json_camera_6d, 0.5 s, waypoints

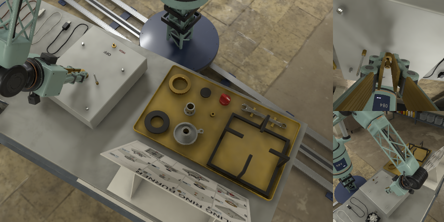R -298 -123 1079, 28 -11 96, -87 -46 20, 13. Camera 1833, 2 -43 -90
{"arm": {"position": [-0.298, -0.123, 1.079], "rotation": [-0.418, 0.881, 0.222, -0.866, -0.460, 0.196], "gripper": 0.013}}

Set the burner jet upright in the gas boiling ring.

{"arm": {"position": [-0.296, -0.122, 1.086], "rotation": [-0.414, 0.880, 0.233, -0.866, -0.460, 0.197], "gripper": 0.000}}
